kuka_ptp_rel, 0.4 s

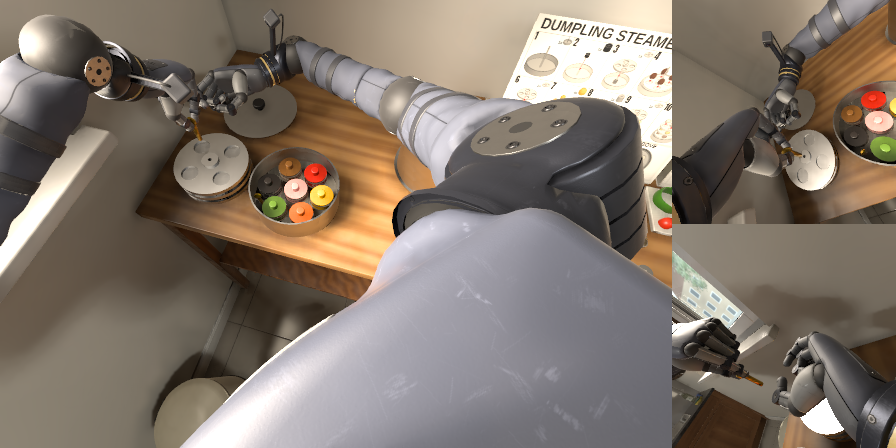R joints 45 34 -40 47 136 -77 -14, 593 -192 1063, -43 89 -14, 90 43 0, 8, tips 17 30 107, 18 64 108, 6 43 74, -10 40 66, -21 39 60. L joints 72 4 -70 81 56 -69 11, 553 -142 1108, 8 5 -100, -50 86 0, 0, tips 15 -36 124, 16 -55 125, 6 -45 62, -10 -42 56, -22 -41 51. Torso joints 830. Base. Head -45 65. Camera 93 -43 1519, 30 -30 -91, -71 -71 0

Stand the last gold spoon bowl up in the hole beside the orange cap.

R: PTP_REL {A1 3.20, A2 6.33, A3 -2.54, A4 6.52, A5 -9.38, A6 8.76, A7 2.02}
R: GRIP(8.2)
L: PTP_REL {A1 -1.41, A2 -0.03, A3 -1.86, A4 2.60, A5 0.56, A6 1.59, A7 -0.48}
SET_torso({t1 0.9})
